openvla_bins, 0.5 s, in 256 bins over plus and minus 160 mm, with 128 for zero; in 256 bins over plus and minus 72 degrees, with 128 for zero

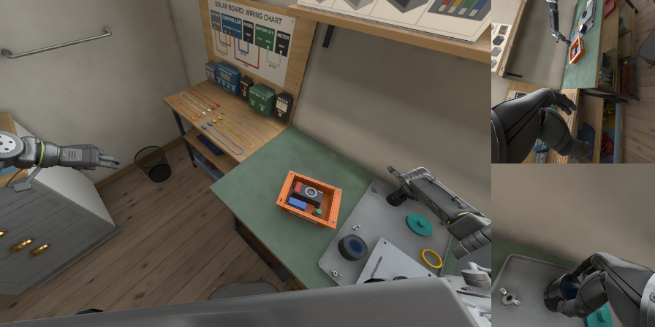R 636 132 734, 0 61 79, 97 -19 15, 26, tips 12 12 104, 14 64 105, 5 37 57, -8 34 52, -18 33 46. L -439 9 554, -7 22 97, -98 14 -10, 56, tips 13 -5 105, 20 -74 106, 5 -74 106, -8 -34 55, -18 -33 50. Base. Head -5 52. Camera 1536, 0 -61 -79

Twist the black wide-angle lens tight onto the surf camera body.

128 121 119 128 128 128 35 128 128 128 128 128 128 128 128 126 128 128 126 128 128 126 128 128 128 128 128 128 178 128 128 128 128 128 128 128 128 128 128 128 128 128 128 128 128 128 128 128 128
